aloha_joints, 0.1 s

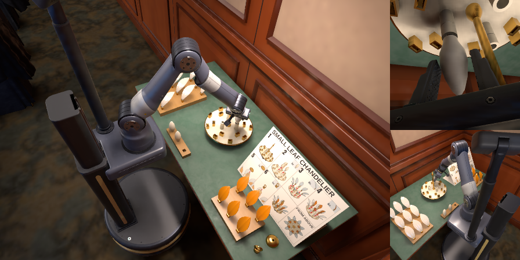R joints 21 45 90 42 38 89, 569 -99 131, 38 29 -88, -61 79 0, 42. Torso joints 559. Base. Camera -55 -752 1096, 31 55 -78, 88 -48 1
[0.371, 0.784, 1.563, 0.736, 0.658, 1.549, 0.38, 0.559, 0.000, 0.000, 0.000]

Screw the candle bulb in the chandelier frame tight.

[0.391, 0.825, 1.478, 0.686, 0.806, 1.395, 0.38, 0.559, 0.000, 0.000, 0.000]
